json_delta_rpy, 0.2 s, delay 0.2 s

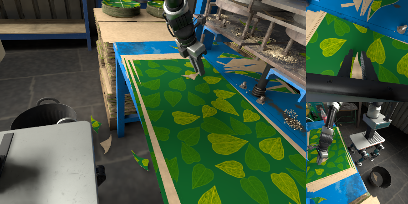R 741 254 732, 55 11 -83, 19 -98 0, 22. Camera 289 -404 1122, 29 74 -60, 95 -30 9

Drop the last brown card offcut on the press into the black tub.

{"arm": {"grip": 0.14}}
